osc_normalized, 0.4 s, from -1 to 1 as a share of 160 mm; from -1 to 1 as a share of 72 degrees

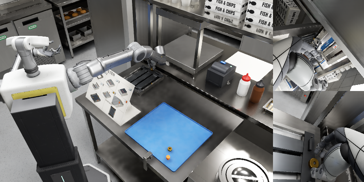R 567 -779 939, -1 0 -100, 99 15 -1, 34, tips 14 25 134, 26 76 135, 7 76 135, -11 43 71. L 700 -59 1210, -7 -78 62, 2 62 78, 50, tips 13 -17 134, 26 -84 135, 7 -84 135, -11 -44 71. Base. Camera -1048 -313 2113, 75 -15 -65, -23 -97 -5

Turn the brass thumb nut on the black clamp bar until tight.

[-0.008, 0.003, -0.052, -0.001, 0.000, -0.003, 0.42, 0.003, 0.015, 0.000, 0.000, -0.020, 0.000, 0.000, -0.021, 0.000, 0.000, 0.000, 0.000, -0.002, 0.003, 0.001, 0.000, 0.000, 0.000, 0.03, 0.000, 0.000, 0.000, 0.000, 0.000, 0.000, 0.000, 0.000, 0.000, 0.000, 0.000, 0.000, 0.000, 0.000, 0.000]
